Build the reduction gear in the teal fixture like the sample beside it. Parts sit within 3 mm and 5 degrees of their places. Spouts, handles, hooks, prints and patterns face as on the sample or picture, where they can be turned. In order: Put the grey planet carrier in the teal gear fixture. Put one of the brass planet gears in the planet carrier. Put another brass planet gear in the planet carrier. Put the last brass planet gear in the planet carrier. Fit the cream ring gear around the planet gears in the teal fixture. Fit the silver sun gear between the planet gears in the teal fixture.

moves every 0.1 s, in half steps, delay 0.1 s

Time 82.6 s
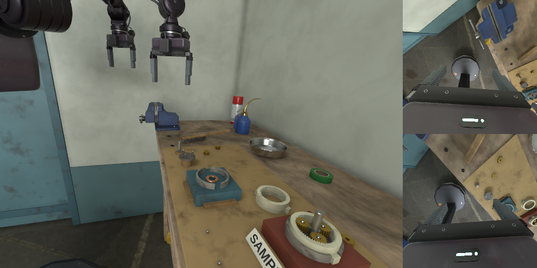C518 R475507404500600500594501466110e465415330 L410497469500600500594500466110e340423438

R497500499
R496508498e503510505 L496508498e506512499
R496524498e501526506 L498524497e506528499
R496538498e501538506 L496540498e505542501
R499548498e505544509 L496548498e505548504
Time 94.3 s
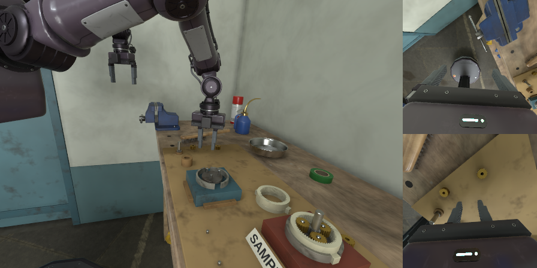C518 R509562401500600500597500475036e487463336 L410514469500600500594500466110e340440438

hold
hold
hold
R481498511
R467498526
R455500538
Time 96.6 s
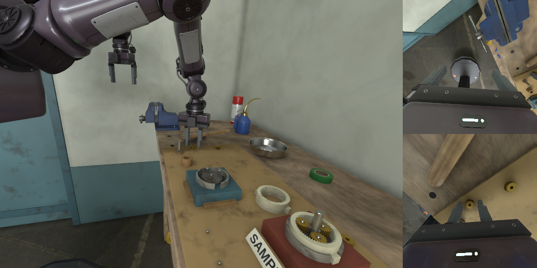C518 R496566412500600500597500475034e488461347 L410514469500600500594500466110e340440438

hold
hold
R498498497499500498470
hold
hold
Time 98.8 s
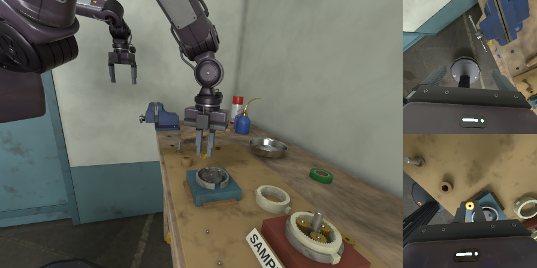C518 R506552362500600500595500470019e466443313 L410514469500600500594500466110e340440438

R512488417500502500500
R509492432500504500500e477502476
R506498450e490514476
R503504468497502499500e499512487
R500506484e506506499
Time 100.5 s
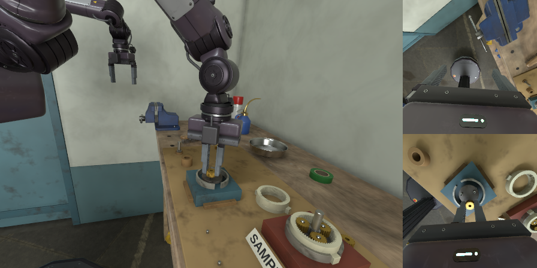C518 R509554343500600500595500468019e458442305 L410514469500600500594500466110e340440438

R497508499
R497508499
R497506499
R497502499
hold
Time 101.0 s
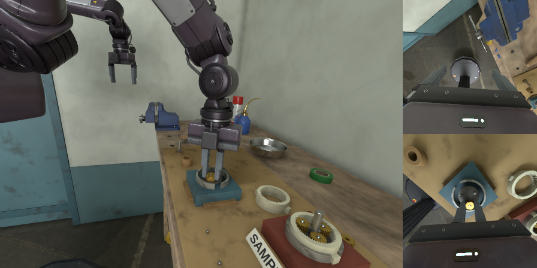C518 R509557343500600500595500468019e459443305 L410514469500600500594500466110e340440438

hold
R496498498500500500510
R496498498500500500508
hold
hold
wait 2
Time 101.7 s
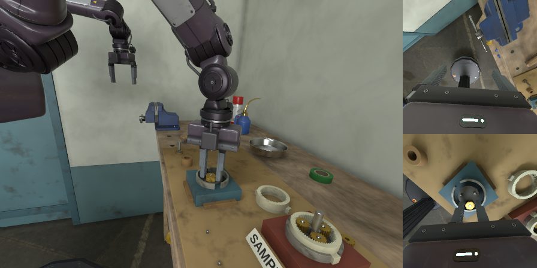C518 R509557343500600500595500468027e459443305 L410514469500600500594500466110e340440438

R498496501
R498484501
R501476509
R504474535
R508480562500500500509
R513490587
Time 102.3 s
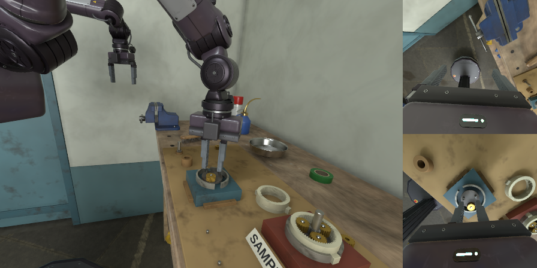C518 R510552349500600500595500468027e459443306 L410514469500600500594500466110e340440438

R517500601
R517506606
R515510605 L496498498
R515512605
R514512600e561556566
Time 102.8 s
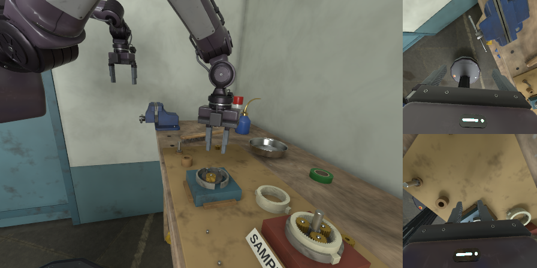C518 R515553377500600500595500468036e475452317 L410514469500600500594500466110e340440438

R512510585
R510508573
R509508567e525520564
R510510566e511484579
R509510571e504472590
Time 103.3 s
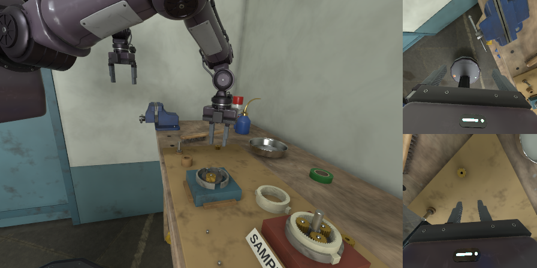C518 R518557399500600500594500467036e487463334 L410514469500600500594500466110e340440438

R505512569
R505516560
R503516542
R500512521
R499506505
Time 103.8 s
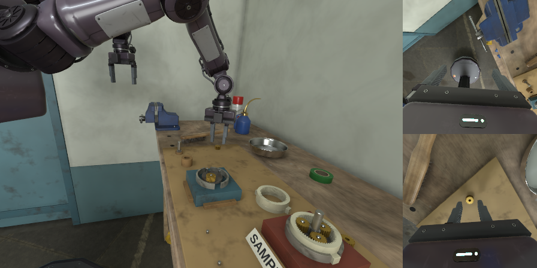C518 R521562415500600500594500467036e487459354 L410514469500600500594500466110e340440438

R497502499
hold
hold
hold
R499506498
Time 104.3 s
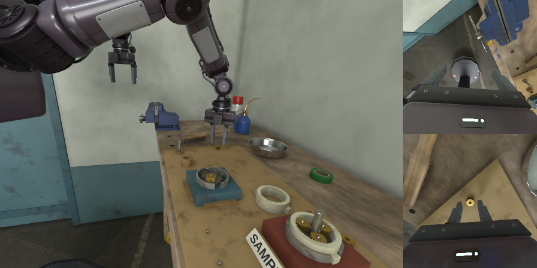C518 R521562415500600500594500467036e487459355 L410514469500600500594500466110e339440438

R498516497500500500494
R498518497
R498514497
hold
hold
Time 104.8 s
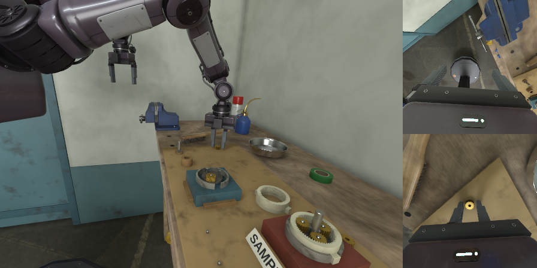C518 R521567415500600500594500467030e488461356 L410514469500600500594500466110e340440438

R497496499500500500470
hold
hold
hold
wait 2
R497488495
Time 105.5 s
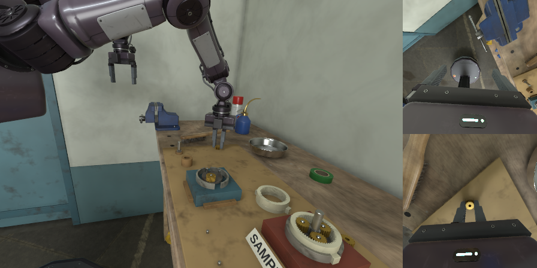C518 R521567415500600500594500467019e488461356 L410514469500600500594500466110e340440438

R495480487
R493474465
R493470440
R491472429
R489476425
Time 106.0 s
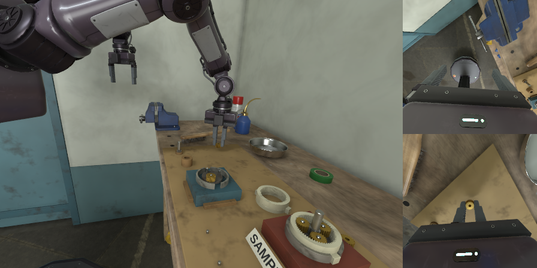C518 R520561406500600500594500467019e488461347 L410514469500600500594500466110e339440438

R489478425e489504433
R488478424e476474442
R489476416499500498500e465456448
R488476408e460458442
R486478400e457464442
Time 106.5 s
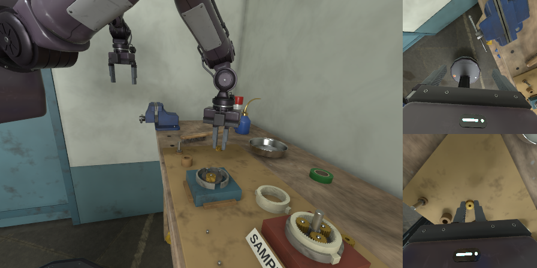C518 R518556385501600500595500468019e483457327 L410514469500600500594500466110e340440438

R485480398
R486482400
R488484408
R490486418
R491490433
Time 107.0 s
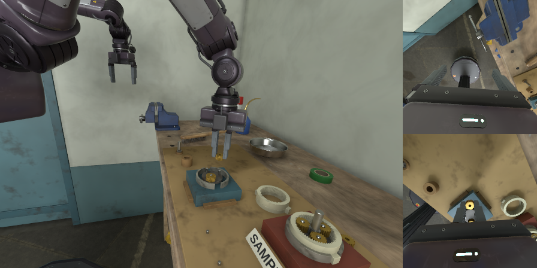C518 R516551359500600500595500468019e468446312 L410514469500600500594500466110e340440438

R490496448
R494502466
R497506483
R499504494
R496500498500498500500
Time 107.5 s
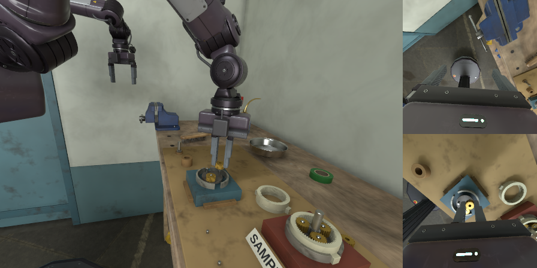C518 R515552349500600500595500468019e462443308 L410514469500600500594500466110e340440438

R497498499
R497498499
hold
R497500499
R497502499
R497506499
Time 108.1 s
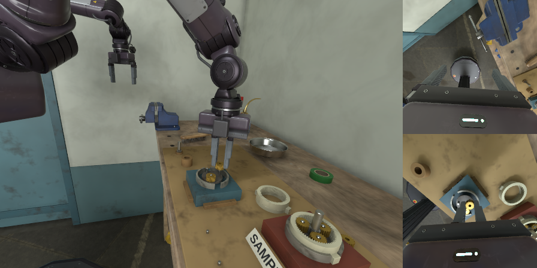C518 R515552349500600500595500468019e462444308 L410514469500600500594500466110e340440438

R496508498
R496508498
R497508499
R499508498500502500500
R498508497
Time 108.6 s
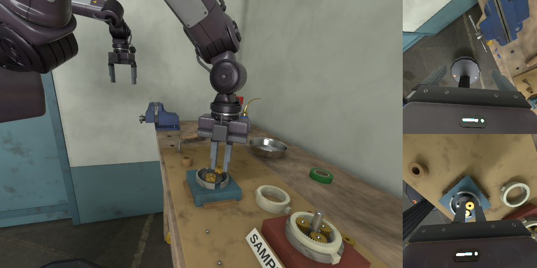C518 R515554349500600500595500469019e463445308 L410514469500600500594500466110e340440438

R497508499
R497506499
R497504499
hold
hold
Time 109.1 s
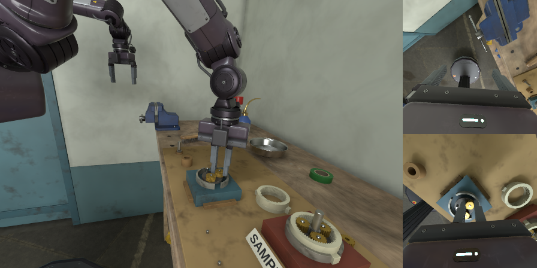C518 R515557349500600500595500468019e465446308 L410514469500600500594500466110e340440438

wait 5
R497500499500500500510
R497500499500500500508
hold
hold
R496498498
hold
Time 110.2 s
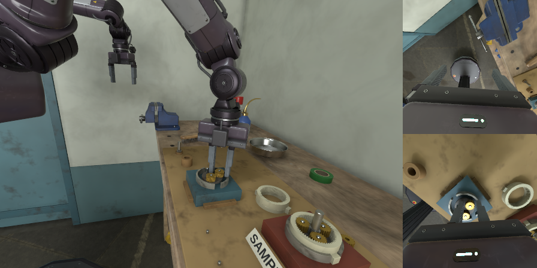C518 R515557349500600500595500468029e465446308 L410514469500600500594500466110e340440438

R497492499
R497480499
R505466493
R519452484500504500500
R539454468500508500509
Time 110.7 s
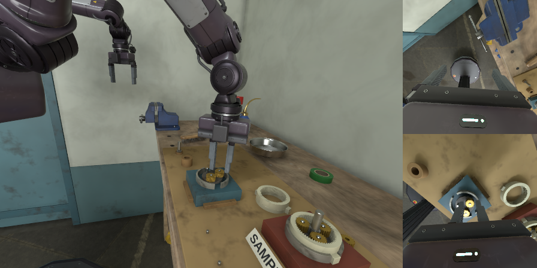C518 R515553348500600500595500468027e463444308 L410514469500600500594500466110e340440438

R562472452502510499500
R579492440500512500500
R587506438500512500500
R586512436500512500500
R584512437499514498500
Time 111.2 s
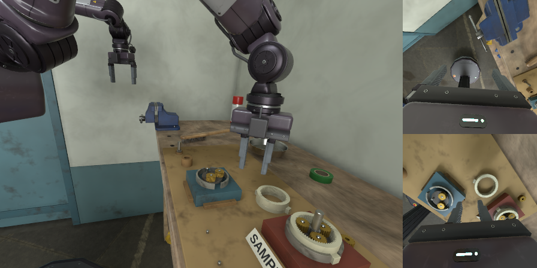C518 R534548336500600500591500458036e468446312 L410514469500600500594500466110e340440438

R584512437499514498500
R584514437499512498500
R580518442499512498500
R565522453499512498500
R554524462501510497500e540566546
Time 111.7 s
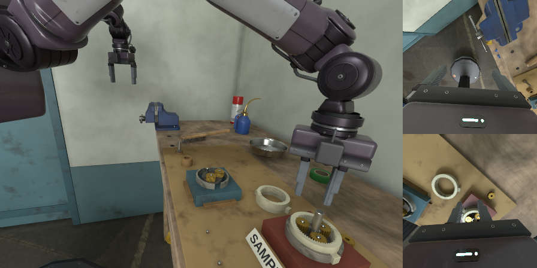C518 R558552320499600500585501448036e482459323 L410514469500600500594500466110e340440439

R542528469501510497500e530562536
R532532475499512498500e524566530
R518530483499510498500e514550517
R503522489499508498500
R498510497
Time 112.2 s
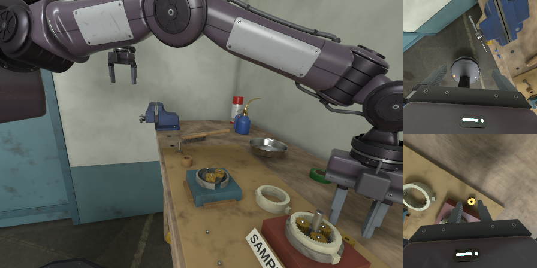C518 R570561312499600500579500439036e489476331 L410514469500600500594500466110e339440439

R495502499502502499500
hold
hold
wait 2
R493496500
R491496501
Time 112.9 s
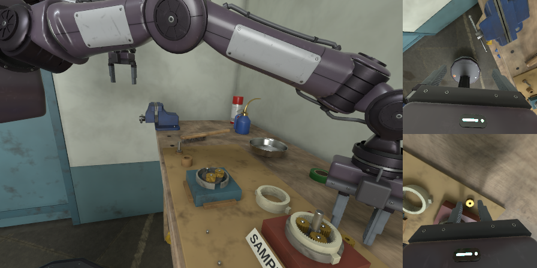C518 R570563311500600500578500437036e490477331 L410514469500600500594500466110e340440439

R491496501
hold
hold
R493502495
R492506493
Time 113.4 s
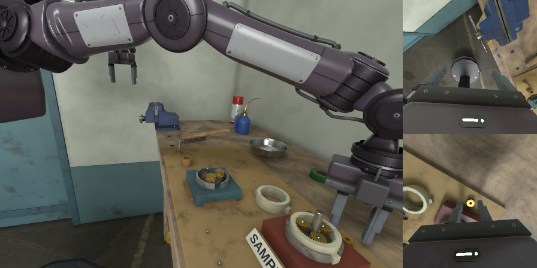C518 R570563312500600500578500437036e490477331 L410514469500600500594500466110e340440439

R493512495
R494512497499500498494
R494510497
R493506500500500500500
hold
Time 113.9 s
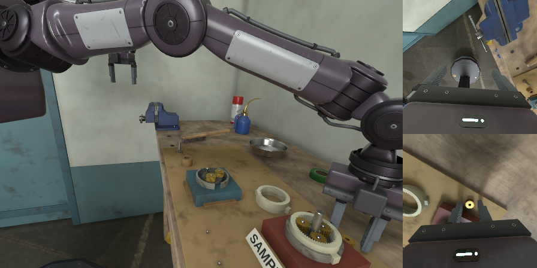C518 R570566311500600500578500437036e490478330 L410514469500600500594500466110e340440439

R493498500
hold
R492496498500500500470
hold
hold
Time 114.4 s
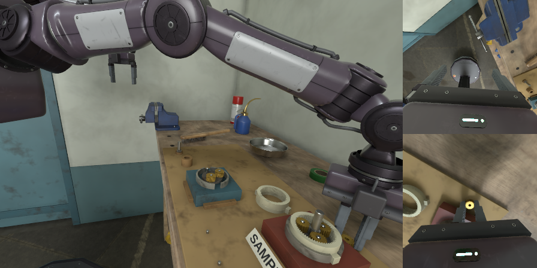C518 R569567311500600500578500437019e490479330 L410514469500600500594500466110e339440439

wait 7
R494488497
R492478498
R489464502502492499500
R485454506500482500500
R471454514500474500500
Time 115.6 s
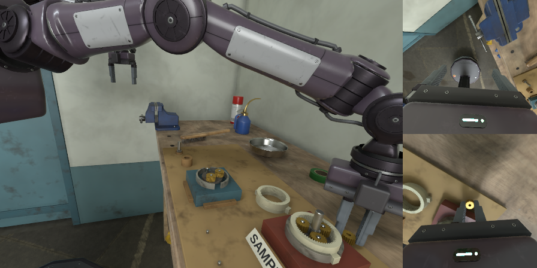C518 R569563311500600500579500439019e489476330 L410514469500600500594500466110e339440439

R454462524500468500500e478444474
R440474532500468500500e469444458
R435484535500468500500
R430488538500468500500
R426490543501466502500
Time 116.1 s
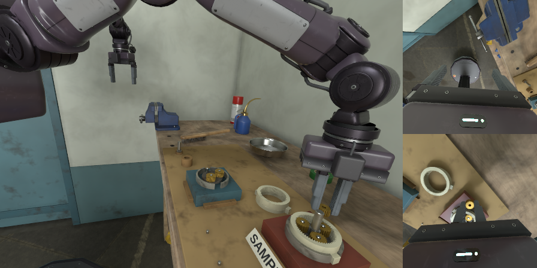C518 R558554318501600500593499464019e482461320 L410514469500600500594500466110e339440439

R424490549501464502500
R425490550500464500500
R426490548500464500500
R425490546501464502500
R426490548501464502500
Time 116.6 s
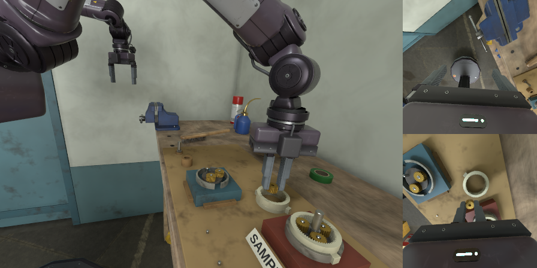C518 R538552330501600500600499497019e469448312 L410514469500600500594500466110e340440439

R426490548501464502500
R427490545501464502500
R428490544500464500500
R435492543500464500500
R442496536501464502500
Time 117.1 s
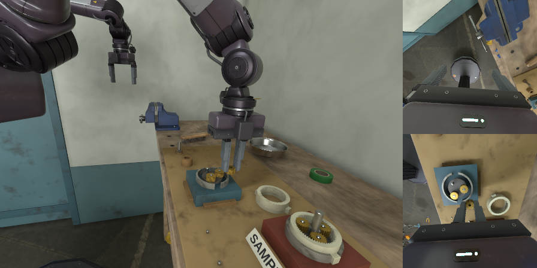C518 R518550343501600500595499532019e460441309 L410514469500600500594500466110e340440438

R454502529501462502500e495506491
R464506521500462500500e501512490
R476508514500470500500
R487508505500478500500
R494506501500488500500
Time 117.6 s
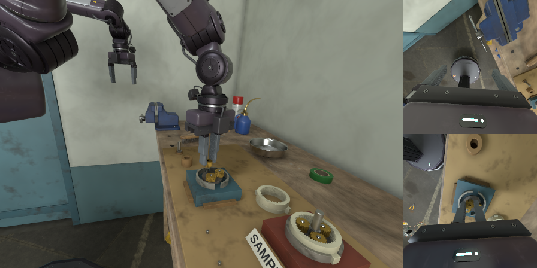C518 R507551350500600500579500561019e458440307 L410514469500600500594500466110e340440438

R497500499500496500500
hold
R496498498
hold
R499500498
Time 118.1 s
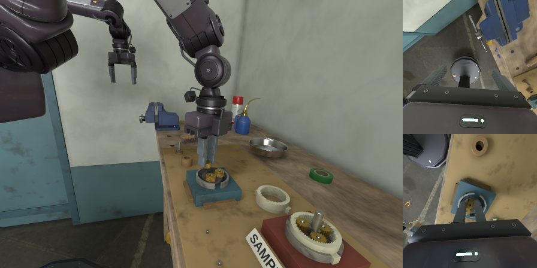C518 R506552350500600500575500566019e458440307 L410514469500600500594500466110e340440438

R502502499
R502504499
R500506500
R499508498
R497508499
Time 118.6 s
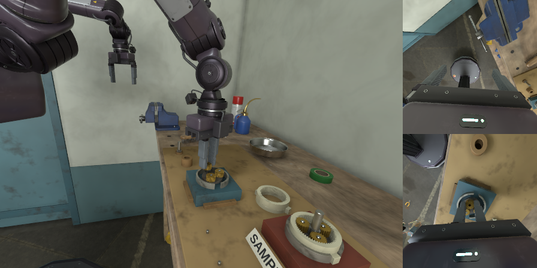C518 R507553351500600500575500566019e459441308 L410514469500600500594500466110e340440438

R497510499
R496510498
R496508498
R497508499
R497506499
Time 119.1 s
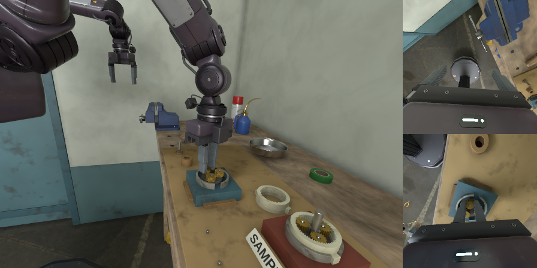C518 R507556350500600500575500566019e461442308 L410514469500600500594500466110e340440438

hold
hold
R499498498
hold
hold
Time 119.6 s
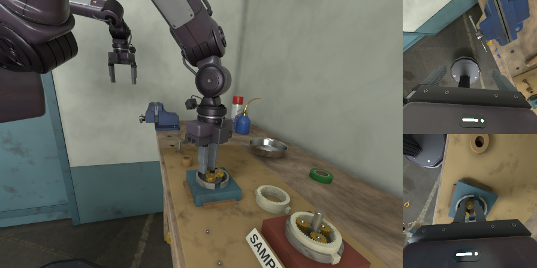C518 R507556350500600500575500566019e461442308 L410514469500600500594500466110e340440438

hold
hold
R497500499500500500510
R497500499500500500508
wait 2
R497492499
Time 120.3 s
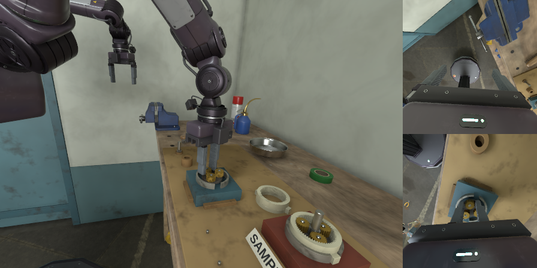C518 R507557350500600500575500566027e461442308 L410514469500600500594500466110e340440438

R496482498
R500474496
R510470494
R530476487500500500540
R556490477500500500540
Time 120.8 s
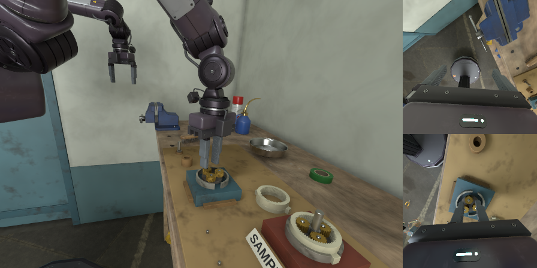C518 R509551350500600500575500566027e459441308 L410514469500600500594500466110e340440438

R579504468500500500540
R593512465500500500540
R595516464500500500540
R588518465501500497536
R574518469
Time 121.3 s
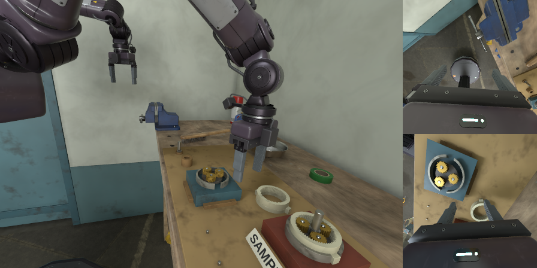C518 R533554341499600500575501566067e469445314 L410514469500600500594500466110e340440438

R557518474
R538518482
R520516491
R507510496
hold
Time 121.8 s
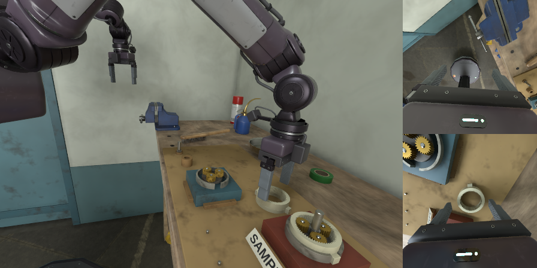C518 R545560337500600500575500566088e477453319 L410514469500600500594500466110e340440438

hold
hold
R497498499
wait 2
R500498500
R502500499
